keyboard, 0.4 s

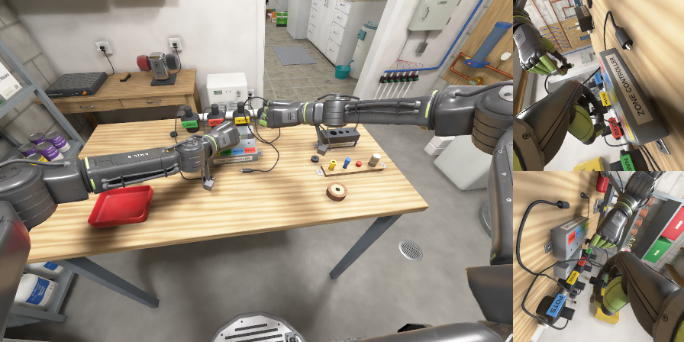R 38 373 574, -34 41 85, -93 -4 -35, 3, tips 18 33 107, 19 56 108, 6 46 62, -10 43 56, -23 42 51. L -108 432 555, -26 42 87, -95 5 -31, 2, tips 18 -33 107, 19 -56 109, 7 -45 63, -10 -43 56, -22 -42 51. Base. Camera 507, 0 74 67, 100 0 0

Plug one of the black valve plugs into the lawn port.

R> x3 L> f9 l1 x2
